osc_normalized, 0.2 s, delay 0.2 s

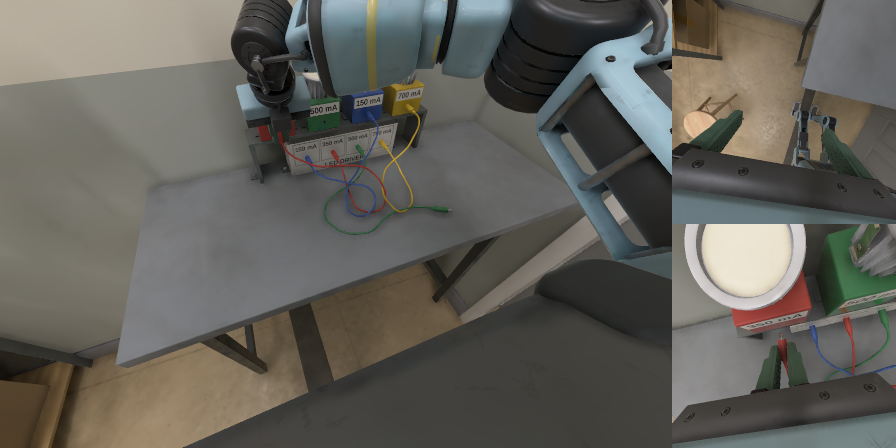R 666 -74 995, 45 -2 -89, -1 -100 1, 11. L 350 328 1135, 0 0 -100, 0 -100 0, 110. Base. Head -20 51. Camera 199 -26 1264, 59 -22 -78, -35 -94 0

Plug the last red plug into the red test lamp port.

[0.040, -0.002, -0.001, -0.002, -0.003, -0.004, 1.00, 0.000, 0.000, 0.000, 0.000, 0.000, 0.000, -1.00, 0.000, 0.000, 0.000, 0.000, 0.000]
